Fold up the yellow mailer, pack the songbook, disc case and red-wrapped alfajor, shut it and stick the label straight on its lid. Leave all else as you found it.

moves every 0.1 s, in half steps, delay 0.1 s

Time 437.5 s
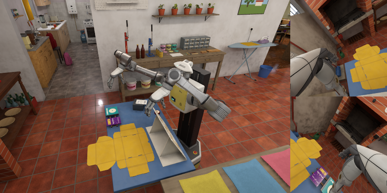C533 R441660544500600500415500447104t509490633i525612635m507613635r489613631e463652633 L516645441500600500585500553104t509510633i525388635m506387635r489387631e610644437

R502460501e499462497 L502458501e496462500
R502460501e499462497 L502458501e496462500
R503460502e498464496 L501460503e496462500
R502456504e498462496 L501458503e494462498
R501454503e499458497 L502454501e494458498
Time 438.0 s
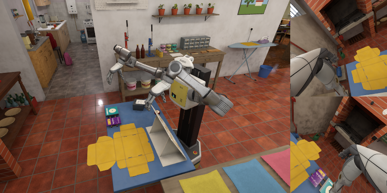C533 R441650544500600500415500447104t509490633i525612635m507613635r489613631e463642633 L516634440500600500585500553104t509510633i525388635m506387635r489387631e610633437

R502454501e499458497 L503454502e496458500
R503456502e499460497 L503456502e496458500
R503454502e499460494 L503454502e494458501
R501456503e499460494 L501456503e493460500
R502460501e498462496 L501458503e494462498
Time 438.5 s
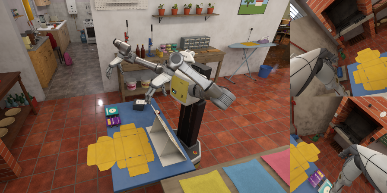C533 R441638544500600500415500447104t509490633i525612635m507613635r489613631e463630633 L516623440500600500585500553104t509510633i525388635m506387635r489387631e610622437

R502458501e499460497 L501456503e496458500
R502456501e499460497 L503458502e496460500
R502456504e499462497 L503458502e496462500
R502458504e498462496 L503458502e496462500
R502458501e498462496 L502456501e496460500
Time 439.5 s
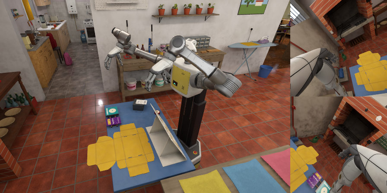C533 R441619544500600500415500447104t509490633i525612635m507613635r489613631e463611634 L516604441500600500585500553104t509510633i525388635m506387635r489387631e611602436

R502492501 Le493496500
hold
hold
hold
R502494501 L501492503
R502482501e499486494 L501480503e493484500
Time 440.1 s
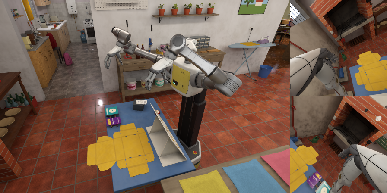C533 R441619544500600500415500447104t509490633i525612635m507613635r489613631e463610634 L516603440500600500585500553104t509510633i525388635m506387635r489387631e610601436

R502466501e499468497 L502466501e496468500
R502450504e499456497 L503452502e494456501
R504442505e500454493 L505444503e489454502
R503446502e500456493 L502446504e489456502
R502456501e499460494 L501456503e493460500
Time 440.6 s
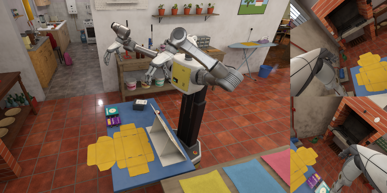C533 R441608544500600500415500447104t509490633i525612635m507613635r489613631e463599633 L516592440500600500585500553104t509510633i525388635m506387635r489387631e610591437

R502460501e498462496 L501460503e494462498
R502460501e498462496 L502458501e496460500
R503466502e498466499 L503464502e497464498
R502480504e497478501 L502480504e499476497
L502494504
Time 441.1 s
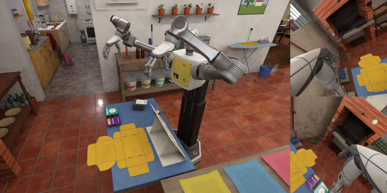C533 R441598544500600500415500447104t509490633i525612635m507613635r489613631e463589634 L516583440500600500585500553104t509510633i525388635m506387635r489387631e611581436

hold
hold
L502496501
R503496502
E500508
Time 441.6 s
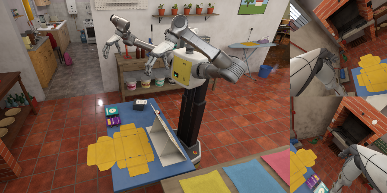C533 R440598544500600500415500447104t509490633i525612635m507613635r489613631e463589634 L516583440500600500585500553104t509510633i525388635m506387635r489387631e611581436

E499521
E499529
E499524
hold
hold
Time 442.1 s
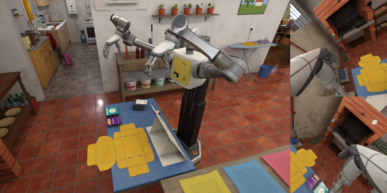C533 R441598544500600500415500447104t509490633i525612635m507613635r489613631e463589634 L516583440500600500585500553104t509510633i525388635m506387635r489387631e611581436

hold
hold
hold
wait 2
B497496498
B492488495
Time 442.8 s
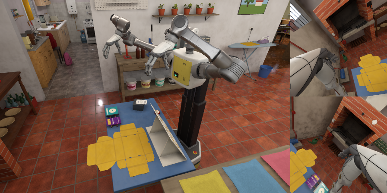C533 R440598544500600500415500447104t509490633i525612635m507613635r489613631e463589635 L516583441500600500585500553104t509510633i525388635m506387635r489387631e610581437

B486479491
B481471487
B476463483
B471457481
B467452478
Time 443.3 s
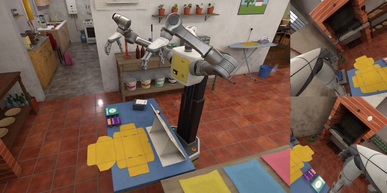C533 R439598573500600500413500451104t509490633i525612635m507613635r489613631e466589662 L509583466500600500587500548104t509510633i525388635m506387635r489387631e604580456

B464448476
B463444475
B461442474
B460442474
B461444474
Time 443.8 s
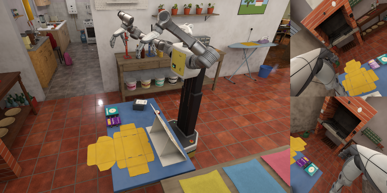C533 R441598624500600500408500460104t509490633i525612635m507613635r489613631e476589709 L501583510500600500592500540104t509510633i525388635m506387635r489387631e594581492

B463446475
B465449476
B469453479
B473459482
B477466485
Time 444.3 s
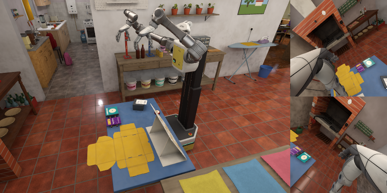C533 R446598666500600500406500467104t509490633i525612635m507613635r489613631e487589744 L497582548500600500594500533104t509510633i525388635m506387635r489387631e589581519

B482474488
B488482491
B494491495
B499496501
B501495507
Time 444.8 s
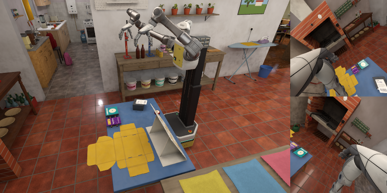C533 R449598683500600500405500470104t509490633i525612635m507613635r489613631e493589763 L497582564500600500595500530104t509510633i525388635m506387635r489387631e587581535

B500490514
B500485521
B500480529
B501475535
B501470542
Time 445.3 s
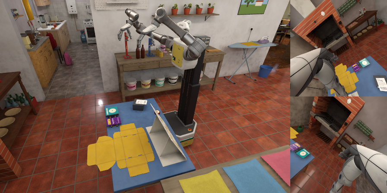C533 R447598676500600500408500462104t509490633i525612635m507613635r489613631e484589761 L505582561500600500592500538104t509510633i525388635m506387635r489387631e597581541

B502466548
B502462554
B502459559
B503455565
B503452569
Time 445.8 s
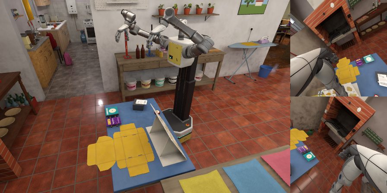C533 R443598660500600500417500444104t509490633i525612635m507613635r489613631e462589751 L523583559500600500583500556104t509510633i525388635m506387635r489387631e617581559

B503448573
B503446577
B504444580
B505442582
B505440584
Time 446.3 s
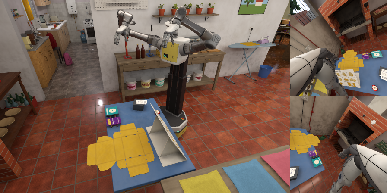C533 R444598638500600500437500423104t509490633i525612635m507613635r489613631e436589730 L548583564500600500563500577104t509510633i525388635m506387635r489387631e639581590

B505439586
B505439587
B505440587
B504440586
B504440585
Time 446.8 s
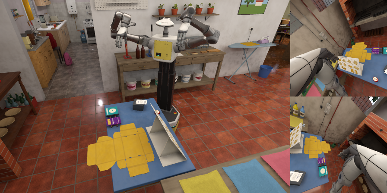C533 R451598615500600500464500407104t509490633i525612635m507613635r489613631e415589700 L574583577500600500536500593104t509510633i525388635m506387635r489387631e652581631

B504441583
B505443581
B504445578
B504448575
B503451570
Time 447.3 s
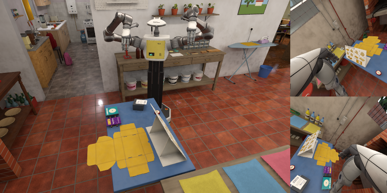C533 R464598596500600500493500400104t509490633i525612635m507613635r489613631e406589667 L593583596500600500507500600104t509510633i525388635m506387635r489387631e652581670

B503454566
B502457561
B502460556
B502464550
B502469545
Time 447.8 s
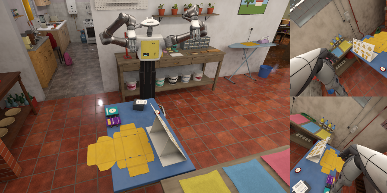C533 R478598585500600500515500401104t509490633i525612635m507613635r489613631e405589641 L603583613500600500485500599104t509510633i525388635m506387635r489387631e645581698

B501474538
B500478531
B500483524
B500488517
B500493509
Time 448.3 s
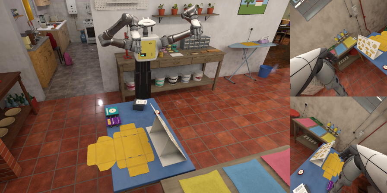C533 R485598581500600500526500403104t509490633i525612635m507613635r489613631e406589629 L607583622500600500475500597104t509510633i525388635m506387635r489387631e639581711

hold
B500495500
B500488500
B500479501
B500472501
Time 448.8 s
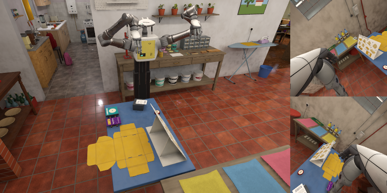C533 R483598580499600500526500403104t509490633i525612635m507613635r489613631e402589627 L604583622499600500474500597104t509510633i525388635m506387635r489387631e634581711

B500464501
B500458500
B500452501
B500447501
B500441501
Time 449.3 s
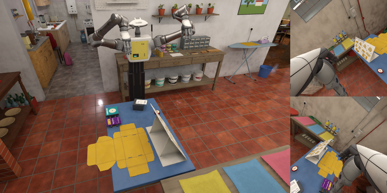C533 R460598574500600500526500404104t509490633i525612635m507613635r489613631e380589621 L581583616500600500474500596104t509510633i525388635m506387635r489387631e612581705

B500437501
B500434502
B500431501
B500428501
B501427501
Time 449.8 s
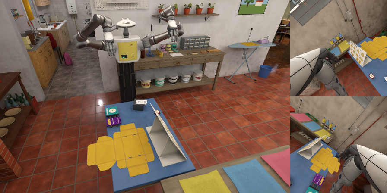C533 R426598564500600500527500404104t509490633i525612635m507613635r489613631e346589611 L547583607500600500473500596104t509510633i525388635m506387635r489387631e578581697

B501427502
B500428502
B500429501
B500431501
B500434501
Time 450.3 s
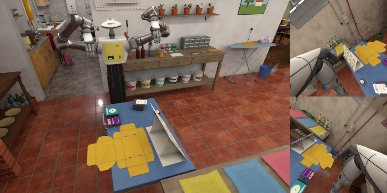C533 R390598554500600500527500404104t509490633i525612635m507613635r489613631e310589600 L511583597500600500473500596104t509510633i525388635m506387635r489387631e541581687

B500438501
B500442501
B500447501
B500453501
B500459501
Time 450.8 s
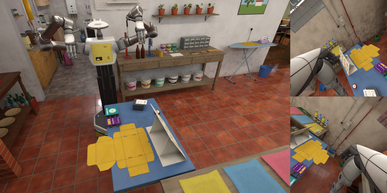C533 R362598545500600500528500404104t509490633i525612635m507613635r489613631e282589592 L482583589500600500472500596104t509510633i525388635m506387635r489387631e513581679

B500466501
B500473501
B500481500
B500488500
hold
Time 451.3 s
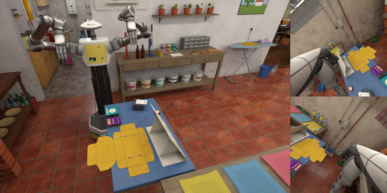C533 R350598542500600500528500404104t509490633i525612635m507613635r489613631e271589588 L470582586500600500472500596104t509510633i525388635m506387635r489387631e501581676

B500496505
B500493511
B500487519
B500481526
B501475533
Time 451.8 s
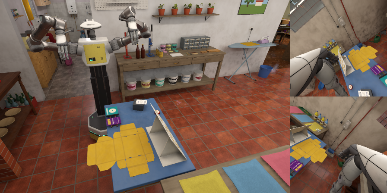C533 R355598541500600500533500406104t509490633i525612635m507613635r489613631e271589582 L473583591500600500467500594104t509510633i525388635m506387635r489387631e497581682

B501471540
B502466547
B502462553
B502458559
B502454564
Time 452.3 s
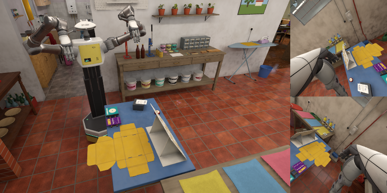C533 R367598536500600500549500413104t509490633i525612635m507613635r489613631e278589562 L474583607500600500451500587104t509510633i525388635m506387635r489387631e482581701

B503450569
B504447574
B504445578
B504443580
B504441582
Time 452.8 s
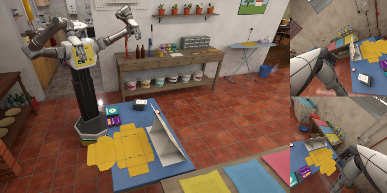C533 R387598534500600500571500430104t509490633i525612635m507613635r489613631e295589535 L471583631500600500429500570104t509510633i525388635m506387635r489387631e454581724

B505439584
B505438586
B505438586
B505439586
B505440585
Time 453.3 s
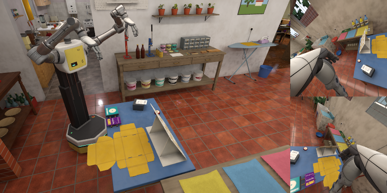C533 R411598539500600500589500455104t509490633i525612635m507613635r489613631e323589511 L460583657500600500411500545104t509510633i525388635m506387635r489387631e415581740

B504440583
B504442581
B504444578
B504447575
B503449570
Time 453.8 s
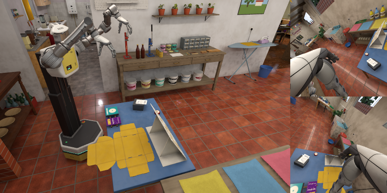C533 R430598550500600500599500483104t509490633i525612635m507613635r489613631e354589498 L443583678500600500401500517104t509510633i525388635m506387635r489387631e376581744

B503453566
B503457560
B502461555
B501465549
B501470542
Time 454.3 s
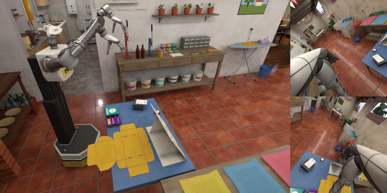C533 R443598561500600500600500505104t509490633i525612635m507613635r489613631e379589494 L428583689500600500400500495104t509510633i525388635m506387635r489387631e347581739

B501474535
B501480528
B500485521
B500491513
B500495506
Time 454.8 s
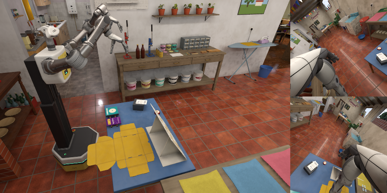C533 R447598567500600500599500514104t509490633i525612635m507613635r489613631e390589494 L420583692500600500401500486104t509510633i525388635m506387635r489387631e335581735

B501496501
B501491500
B503484500
B504477500
B505470499
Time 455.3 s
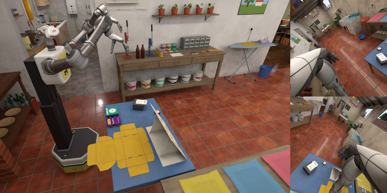C533 R449598563500600499599500515104t509490633i525612635m507613635r489613631e393589488 L421583688500600500401500485104t509510633i525388635m506387635r489387631e337581729

B506463499
B508457500
B509452500
B509446500
B510442500
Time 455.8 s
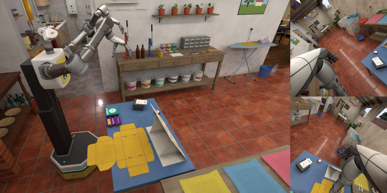C533 R456598539500600500599500514104t509490633i525612635m507613635r489613631e400589465 L429583665500600500401500486104t509510633i525388635m506387635r489387631e344581706

B511438500
B511434499
B511431499
B512429499
B513428499
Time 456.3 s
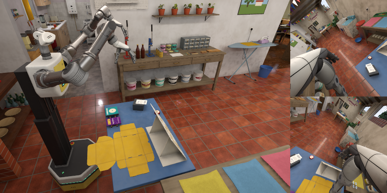C533 R466598508500600500599500514104t509490633i525612635m507613635r489613631e408589439 L439583634500600500401500486104t509510633i525388635m506387635r489387631e353581679

B513427500
B513427500
B513428500
B512429499
B512431499
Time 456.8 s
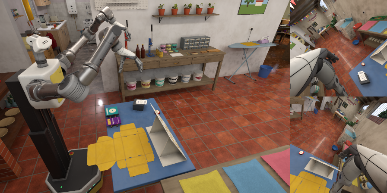C533 R480598467500600500599500514104t509490633i525612635m507613635r489613631e423589394 L453583592500600500401500486104t509510633i525388635m506387635r489387631e368581635

B511434499
B511437500
B510441500
B509446500
B508452499
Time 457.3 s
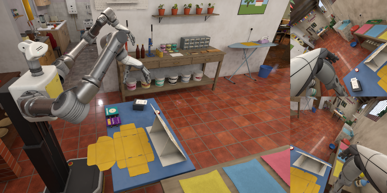C533 R490598435500600500599500514104t509490633i525612635m507613635r489613631e433589362 L463583560500600500401500486104t509510633i525388635m506387635r489387631e378581603

B508457499
B507463500
B505469500
B504476500
B503483500
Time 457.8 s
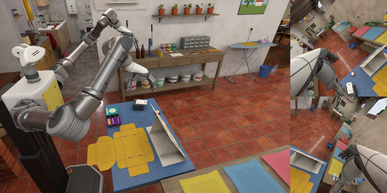C533 R496598416500600500599500514104t509490633i525612635m507613635r489613631e438589344 L469583542500600500401500486104t509510633i525388635m506387635r489387631e384581585

B502491500
hold
hold
hold
hold
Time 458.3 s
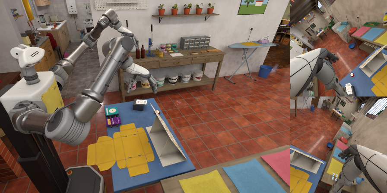C533 R496598415500600500599500514104t509490633i525612635m507613635r489613631e439589342 L469583541500600500401500486104t509510633i525388635m506387635r489387631e385581583

hold
hold
hold
hold
hold
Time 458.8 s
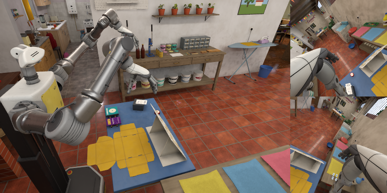C533 R496598415500600500599500514104t509490633i525612635m507613635r489613631e439589342 L470583540500600500401500486104t509510633i525388635m506387635r489387631e385581583

hold
R495502503504500501500
R492506511510498503500
R487512522520496505500e503516494
R481518534529496508500e501520490
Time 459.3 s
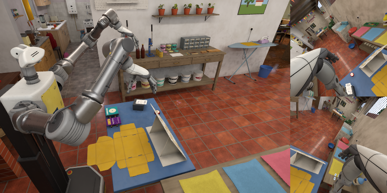C533 R495600418498600507599501515104t509490633i525612635m507613635r489613631e439591341 L470583540500600500401500486104t509510633i525388635m506387635r489387631e385581583

R474520545537498513500e502530486
R466518554546498520500e502538484
R457512559557498526500e499544478
R447504561566502533500e496550473
R441490560573506544500e494556471
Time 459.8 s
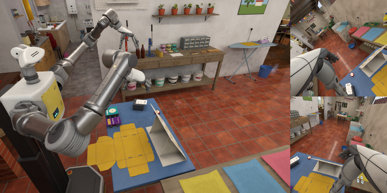C533 R485603434479585549597513519104t509490633i525612635m507613635r489613631e438600336 L470583541500600500401500486104t509510633i525388635m506387635r489387631e385581583

R438474554579508555500e490558468
R442454542585512568500e485562464
R454436526590518581500e481570461
R473420508594522596500e480568467
R497408494594524610500e480562469
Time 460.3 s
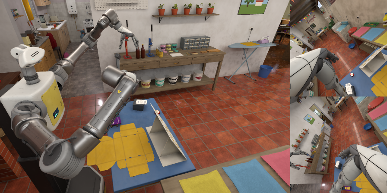C533 R472587446459505591578553532104t509490633i525612635m507613635r489613631e434615326 L469583540500600500401500486104t509510633i525388635m506387635r489387631e385581583

R524402487592522622500e490552484
R550408489589518632500e504542503
R569426496584512637500e520534519
R583454501581508641500e526526528
R591490503577506644500
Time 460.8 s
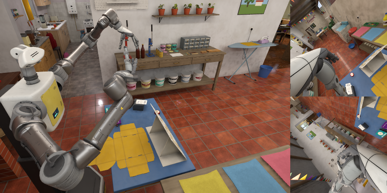C533 R486563443516427566513568572104t509490633i525612635m506613635r489613631e434622325 L469583540500600500401500486104t509510633i525388635m506387635r489387631e385581583

R592528505574504648500
R586566508572504649500e526520534
R575600514566506647500
R556624520563512642500
R533642521557520639500e522514533
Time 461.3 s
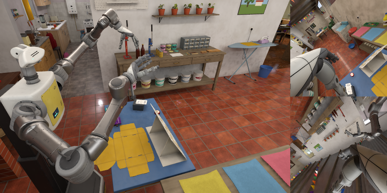C533 R514585445597490524475481595104t509490633i525612635m506613635r489613631e441628335 L469583540500600500401500486104t509510633i525388635m506387635r489387631e385581583

R513652510550528632500e517502527
R495654489544538621500e508504513
R483656465535546612500e500508500
R474654442528554603500e495512493
R463648432522558592500e493518493
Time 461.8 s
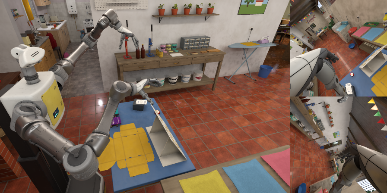C533 R513625441568573509540453578104t509490633i525612635m506613635r489613631e443630338 L469583541500600500401500486104t509510633i525388635m506387635r489387631e385581583

R453640431513560583500e493522493
R445624434506556572500e491522491
R442606439502552561500
R443586446499548550500
R446568452496542542500
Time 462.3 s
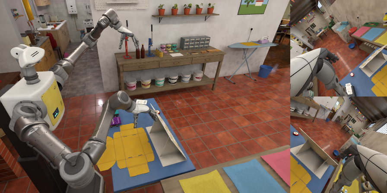C533 R496662422506600498593496535104t509490633i525612635m506613635r489613631e439636333 L470583540500600500401500486104t509510633i525388635m506387635r489387631e385581583

R451554459493534533500
R462540466492526525500
R471526476494518517500
R482514485497510510500
R491504495497504504500
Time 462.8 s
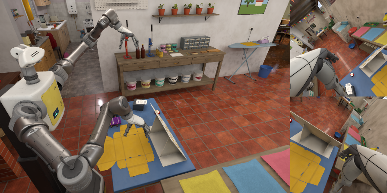C533 R487672414484599495598516514104t509490633i525612635m506613635r489613631e437638332 L470583540500600500401500486104t509510633i525388635m506387635r489387631e385581583

hold
R498498500
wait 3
R496498497
R494496497
hold
